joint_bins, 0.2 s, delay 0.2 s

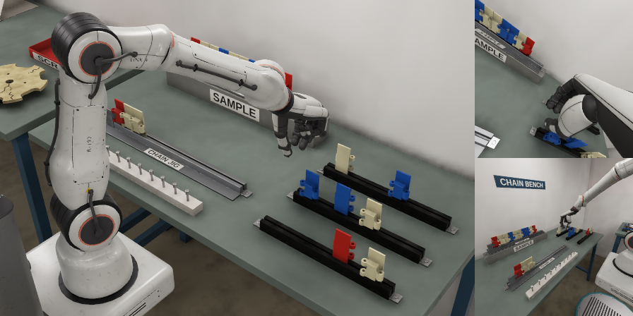R joints 18 3 119 24 25 -47, 612 -113 156, 5 1 -100, 100 -3 5, 22, tips 22 44 177, 34 88 178, 9 88 178, -14 57 94, -30 56 84. Torso joints 516. Base. Camera -471 -874 1097, 60 53 -60, 65 -76 -2

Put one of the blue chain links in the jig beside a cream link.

137 132 125 136 133 111 42 128 128 128 128 128 128 128 128 128 128 128 128 128 128 128 128 128 128 128
